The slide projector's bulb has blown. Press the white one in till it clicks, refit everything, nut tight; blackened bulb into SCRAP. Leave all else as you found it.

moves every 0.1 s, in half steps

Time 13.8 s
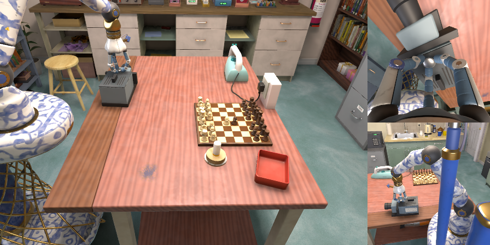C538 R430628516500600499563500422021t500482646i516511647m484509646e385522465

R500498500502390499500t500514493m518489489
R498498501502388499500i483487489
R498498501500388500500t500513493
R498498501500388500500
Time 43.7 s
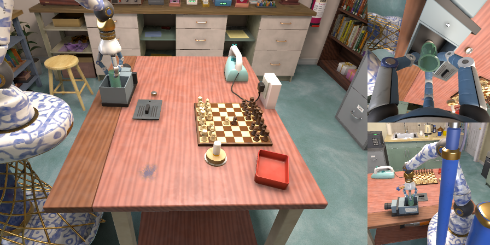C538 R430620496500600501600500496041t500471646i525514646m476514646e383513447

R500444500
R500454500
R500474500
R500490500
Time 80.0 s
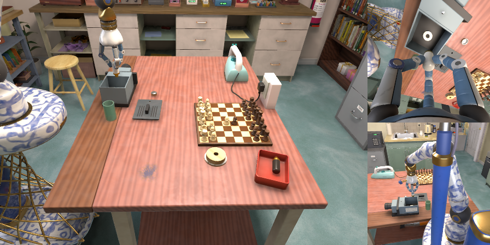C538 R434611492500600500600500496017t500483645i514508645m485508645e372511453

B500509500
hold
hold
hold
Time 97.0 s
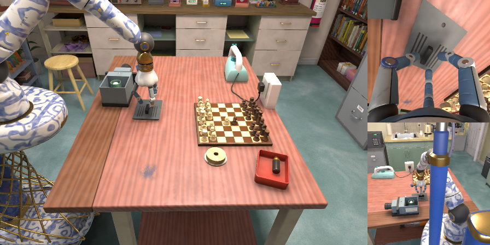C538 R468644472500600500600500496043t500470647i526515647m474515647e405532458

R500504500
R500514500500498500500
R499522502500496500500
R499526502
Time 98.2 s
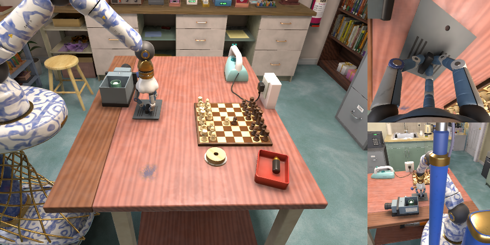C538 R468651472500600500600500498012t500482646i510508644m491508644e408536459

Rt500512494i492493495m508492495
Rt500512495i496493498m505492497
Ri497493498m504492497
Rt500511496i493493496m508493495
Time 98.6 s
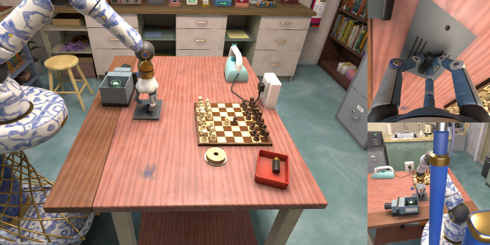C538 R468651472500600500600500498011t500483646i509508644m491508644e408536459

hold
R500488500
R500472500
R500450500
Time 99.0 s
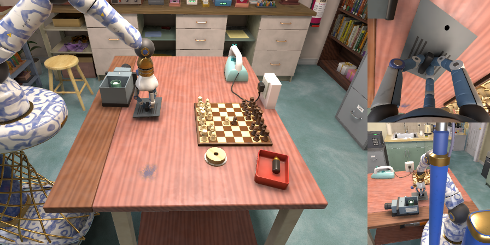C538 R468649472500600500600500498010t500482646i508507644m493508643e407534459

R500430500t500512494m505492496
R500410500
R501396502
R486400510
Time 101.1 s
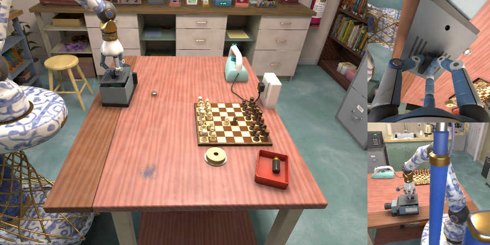C538 R431624497500600500600500498009t500482646i507507643m493507643e377514459

R502500499501502510500e509506510
R504500499500504515500
R502506501499502511500
R500510500
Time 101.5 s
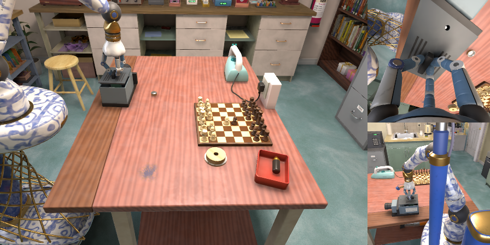C538 R431624497492600500600508496009t500482646i507507643m493507643e379516461

R500510500
R499510498
R500510500
R500510500
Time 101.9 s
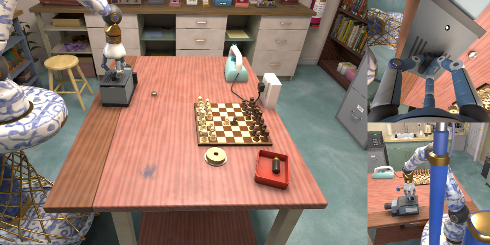C538 R431626497492600500600508496009t500482646i507507643m493507643e380517462

R500510500
R500510500
R500512500
R500510500
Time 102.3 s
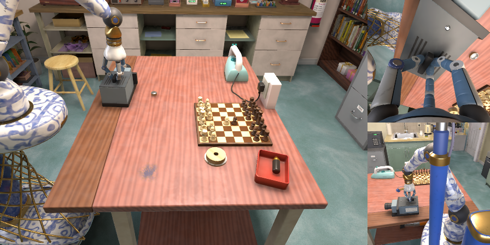C538 R431629497492600500600508496009t500482646i507507642m494507643e381517463

R500498500t500511495i496494497
hold
hold
hold
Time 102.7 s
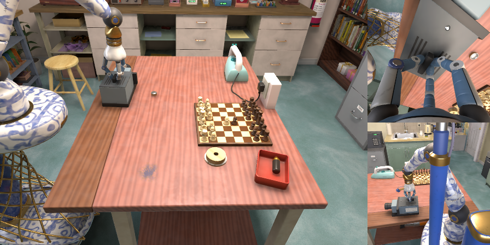C538 R431629497492600500600508496009t500482646i507507642m494507643e381517463

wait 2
Rt500508497i497495498m504494497
Rt500503499i499498499m501498499
Rt500499500i501500500m499500500
Rt500499500i501501500m499501500
Rt500498500i502501500m498501500
Rt500498499i502501500m498501500
R499500498t500494500i508503501m492504501
Rt500490500i513506502m486506502
Rt500493501i514505503m486505503
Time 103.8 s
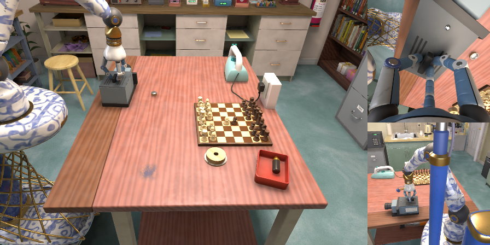C538 R431629497492600500600508496025t500475646i514511644m486511644e381517463

Rm489503503
Rt500499500i506502502m493502502
Ri504501501
R500498500i503501501m495502501
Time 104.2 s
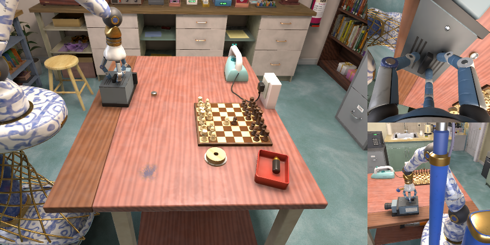C538 R431628497492600500600508496040t500471646i524514646m477514646e381517463

R500482500i503501501m495502501
R502462501m496501501
R518450505501500498500m499500500
R541450511m501499500
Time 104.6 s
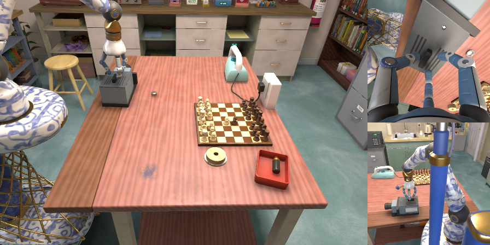C538 R432623497493600500600507496045t500470646i526515647m473516647e379516461

R570468520499500498500
R592488526499500496500
R601498528
R599504528501498496500
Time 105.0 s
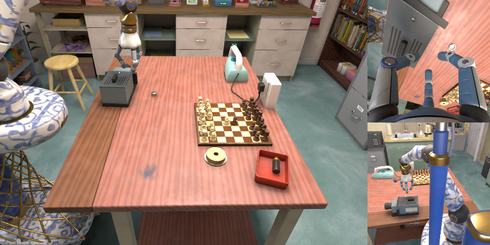C538 R450617503495600500600505496044t500470646i526515647m474515647e389523466

R595522527
R584544524501500496500
R561566516501500496500
R534578509502498493500
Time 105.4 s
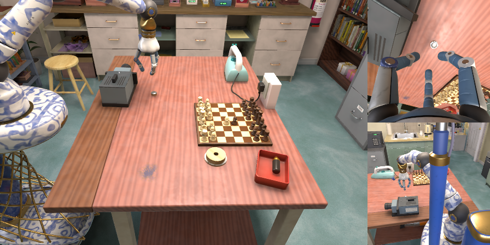C538 R468625508496600499600504497044t500470646i526515647m474515647e402537472

R516578504
R506570500501500496500
R502560499
R498550501
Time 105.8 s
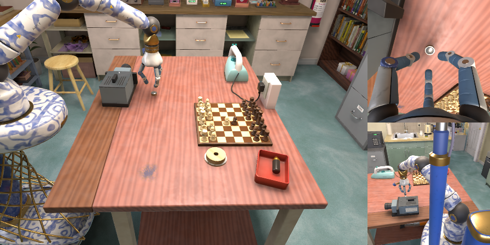C538 R470641508499600500600501497044t500470646i526515647m474515647e406543474

R498536501501500498500
R500526500
R500512500
R500504500
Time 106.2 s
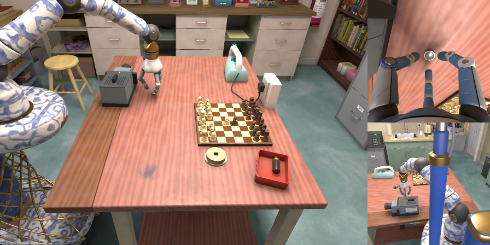C538 R470647508500600500600500497044t500470646i526515647m474515647e407545475

hold
hold
R501516502
R503532503t500502500i497499500m503499500
R503534503t500508500i493496500m508496500
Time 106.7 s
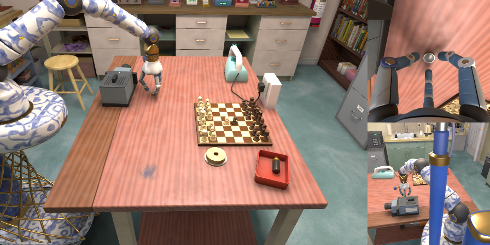C538 R470650509500600500600500497043t500471646i526515647m474515647e408548476

R500526500t500511500i489494500m510494500
R498514499t500501500i497498499m503498499
R500504500t500506498i491495496m509495496
Rt500503500i497498500m503498500
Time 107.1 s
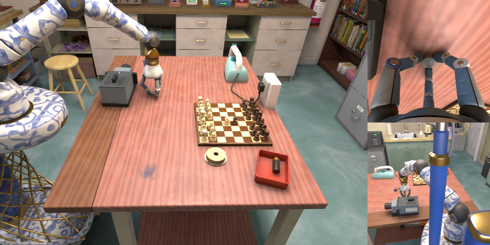C538 R470654509500600500600500497027t500477646i518511646m481511646e409549476

Rt500504499i496497499m505498499
Rt500507498i491494496m509495496
Rt500511495i484491491m516491491
hold
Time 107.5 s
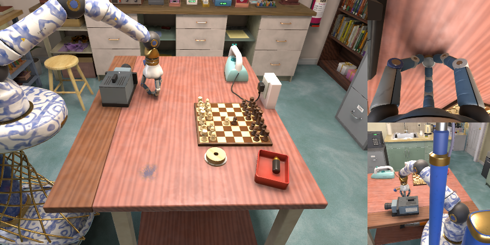C538 R470654509500600500600500497022t500480646i517509646m484509646e409549476

Rt500511495
hold
hold
R500478500m514493493
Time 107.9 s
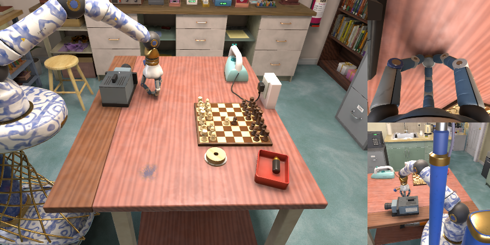C538 R470654509500600500600500497021t500481646i516509646m484508645e409549476

R500456500500494500500
R500438500500468500500
R500432500500438500500
R498426501500414500500
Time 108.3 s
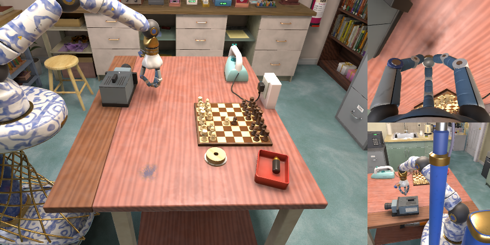C538 R470640509500600500596500528021t500481646i516509646m484508645e407544473

R496426499500400500500
R492426500500394500500
R484428502500392500500
R473432506500390500500
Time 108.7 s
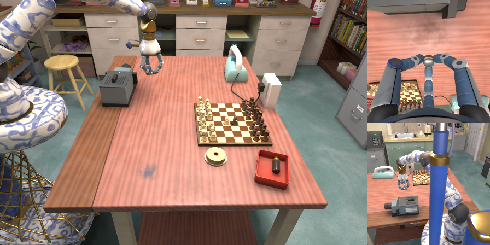C538 R468625509500600500548500588021t500481646i516509646m484508645e405536466

R460440507500390500500
R446456509500392500500e471460479
R436472510500394500500m515494492e468462482
R430486511500392500500
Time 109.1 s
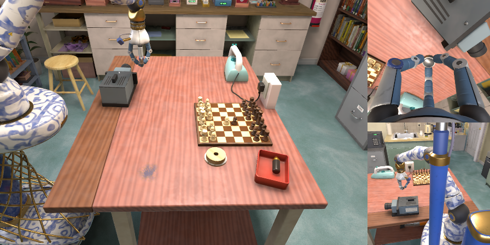C538 R456616511501600500469500595021t500481646i516509646m485509645e399528461

R429494512501392502500
R429498512501392502500
R427500512500392500500
R429506512500394500500
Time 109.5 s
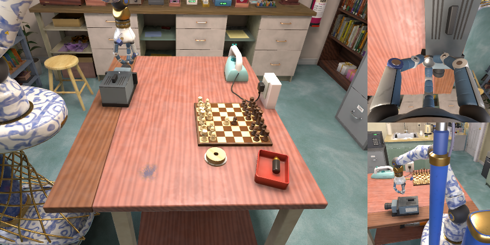C538 R440616514501600500410501544021t500481646i516509646m485509645e394522456

R434512510500400500500
R450522508501410502500
R468530503500426500500
R482532503500448500500
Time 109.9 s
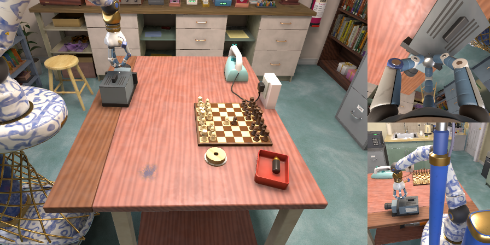C538 R431622515501600500401501484021t500481646i516509646m485509645e393521454

R492524502501468502500
R498514501501484502500
Ri484492492m514494493
hold
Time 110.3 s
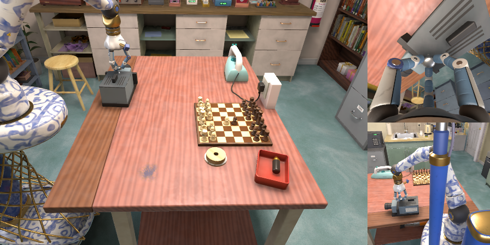C538 R430624515500600500404500473021t500481646i516509646m485509645e395522454

hold
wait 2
R501500498
R501504498
R500506500
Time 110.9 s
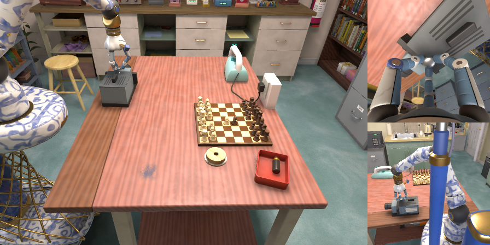C538 R430625515500600500404500473021t500481646i516509646m485509645e395522454

R500508500
R500508500i483492491
R500510500
R500510500
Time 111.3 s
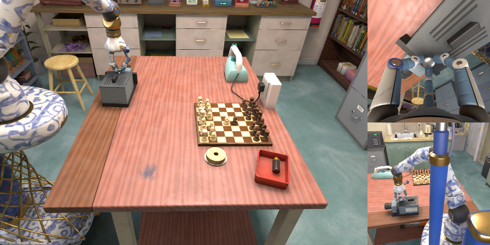C538 R430627515500600500404500473021t500481646i516510646m485509645e396523454

R499508498
R499506498
R500498500
R499498498
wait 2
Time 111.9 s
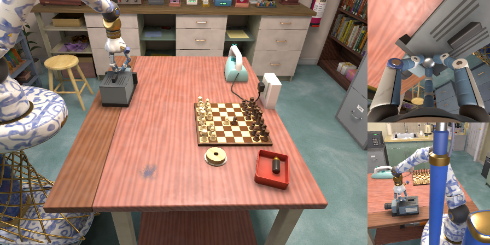C538 R431627515500600500404500473021t500481645i516510645m484509646e396523454

hold
Rt500509496m516494492
hold
R499502498t500510495i483491490m517493491
R499502498500510500500
R499502498500550500500
R499502498498590501500
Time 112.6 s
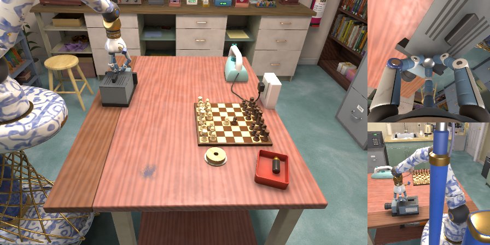C538 R431628515500600500400500497021t500481645i516509645m484509646e395523455

R499502498498608501500
R499502498498614501500
R499502498500614500500
R499502498500614500500
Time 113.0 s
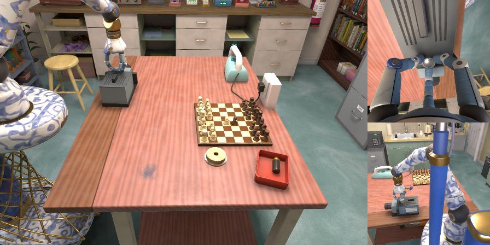C538 R431628515500600500423500564021t500481645i516510645m484509645e391521459

R498502499498612501500
R498502499498612501500
R498502499500614500500
R499502498500612500500
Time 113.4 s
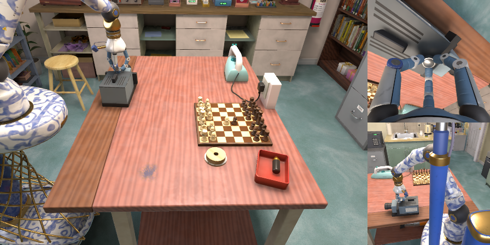C538 R431628515501600500506500600021t500481645i516510645m484509645e387520463

R498502499499612502500
R498502501499614502500
R498502501500612500500
R498502501500612500500
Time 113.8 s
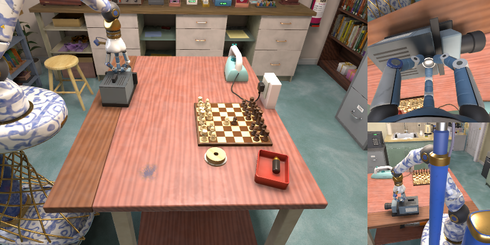C538 R431628515500600500577500563021t500481645i516510645m484509645e383520467

R498502501500612500500
R498502501500612500500
R498502501500612500500
R498502501498612501500e478504525
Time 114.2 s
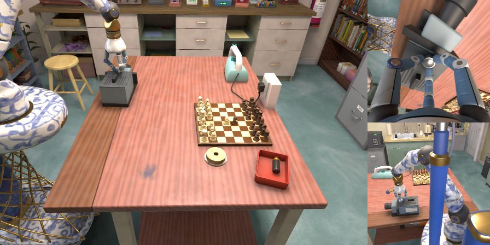C538 R431628515500600500600500497021t500481645i516510645m485509645e380520470

R498502501498614501500
R500502500500612500500
R500502500500612500500
R501502502500612500500t500510496i482492490m517493491
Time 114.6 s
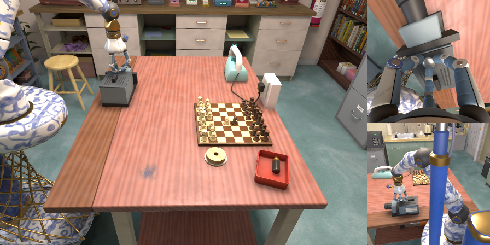C538 R430628515500600500557500418021t500481645i516509645m485509645e375521475

R501502502500612500500
R500502500500612500500t500507497i487495494m512495494
R500502500498612501500t500502499i496498498m504499498
R500502500498602501500t500499500i501500500m500501500
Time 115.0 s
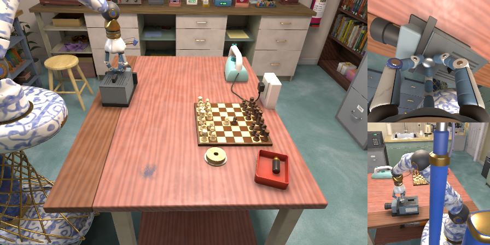C538 R430628515500600500489500401022t500481645i516510645m484509645e372522479

R500502500500564500500t500499500m499501500
Rt500498500i501501500m499501500
R502502499t500498500i501501500m498501500
R502502499500490500500t500497500i502502500m497501500
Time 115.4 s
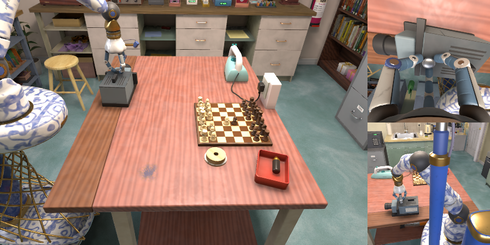C538 R430628515500600500462500407027t500478645i519510645m482511646e370523480

R500500500500450500500t500498500
R500498500500412500500t500499500i502501500m498501500
R500498500500394500500t500499501i502501501m497501501
R500498500502390499500t500498501i502501501m497501501
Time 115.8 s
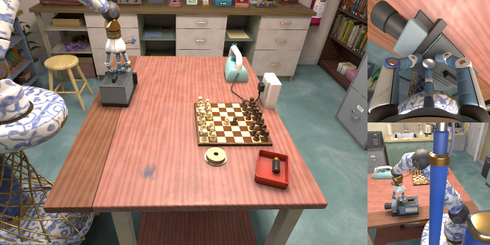C538 R430628515500600500525500403032t500476646i521512646m479512646e373522477

R500500500502390499500i502501501e514494484
R499500498500388500500m498501500
R500500500500388500500t500499500i501501500
R500498500502390499500i501501500
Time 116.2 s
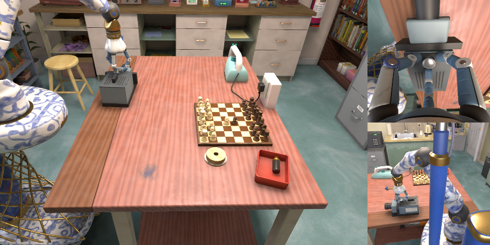C538 R430628515500600500583500444035t500474646i522513646m477513646e377521474

R500498500502390499500
R500500500500390500500
R500500500500390500500
R500500500500390500500
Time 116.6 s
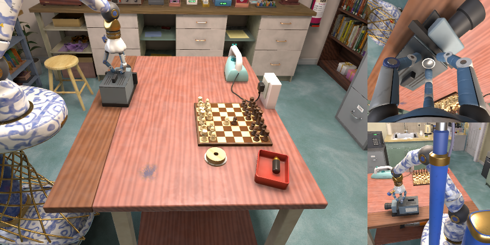C538 R431628515501600500595499532036t500474646i523513646m477513646e381520469

R499498498500392500500
R500498500501390502500
R500500500501390502500
R500500500500388500500
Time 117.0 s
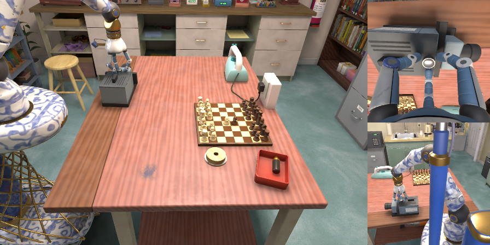C538 R431628515500600500541500591036t500474646i523513646m477513646e385520465

R499500498502390499500
R499500498500390500500
R500500500500390500500e513502488
R498498501500390500500
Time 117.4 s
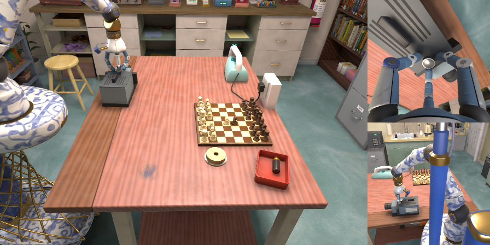C538 R431628515500600500461500592036t500474646i523513646m477513646e388521462

R500498500502390499500
R500500500502392499500
R500500500500392500500
R500498500500390500500
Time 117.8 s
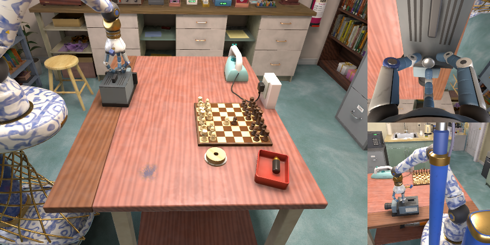C538 R430628515500600500406500534036t500474646i523513646m477513646e392522458

R500500500500390500500
R499500498502398499500t500503500i497498500m502499500
R500500500502434499500t500504500i496498500m504498500
R500500500500472500500t500504500i496498500
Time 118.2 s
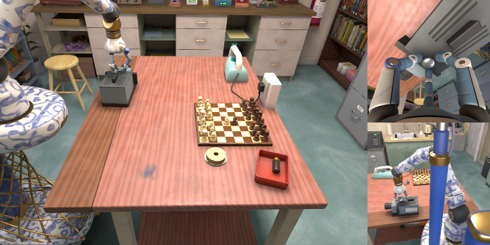C538 R430628515500600500403500477033t500476646i521512647m478512646e396523454

R500500500500492500500t500504500i496498500m504498500
Rt500504500i496497500m504498500
Rt500504500i496497500m504498500
Rt500499500i496497500m504498500
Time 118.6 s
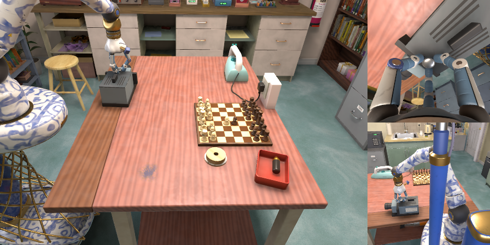C538 R431628515500600500404500473024t500479647i517510647m483510647e397523454

R498498501500510500500t500502499i498499499m501499499
R500500500500550500500t500507497i491495495m507495496
R500500500500590500500t500513494i485492491m513492492
R500500500498608501500t500515494i482491490m517490491
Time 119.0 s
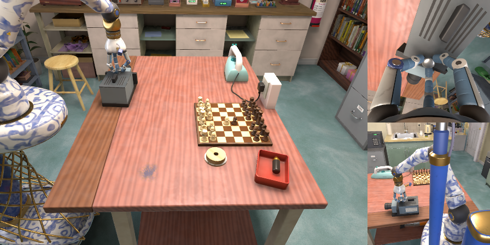C538 R430628515500600500402500518021t500481646i516508646m484510646e395522456

R500498500498612501500m516490491
R500498500500612500500t500513494
R500498500500612500500m515489491
R500498500500610500500
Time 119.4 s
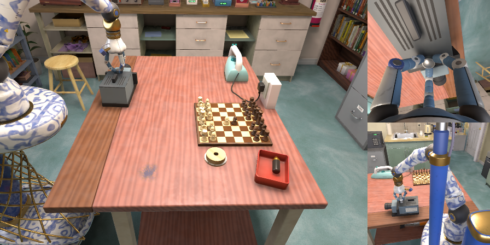C538 R430628515500600500447500585021t500482646i516508646m484510646e390521460

R500498500500612500500
R500498500500612500500
R500498500499610502500i482493490
R500498500499612502500
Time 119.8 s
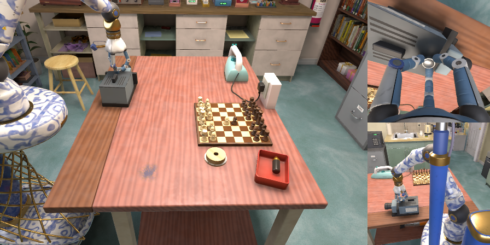C538 R430628515500600500526500596021t500482646i516508646m484510646e386520464

R500500500500612500500e477498523
R500500500499610498500
R500498500498610501500
R501498498500612500500
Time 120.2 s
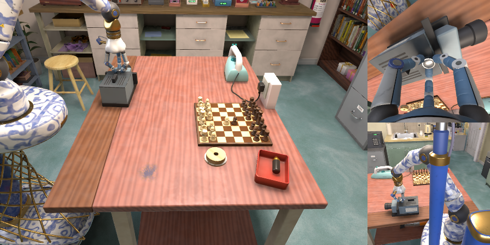C538 R430628516500600500589500546021t500482646i516509646m484510646e382520468

R501500498500612500500
R499498498500612500500
R499498498498612501500
R499500498498612501500
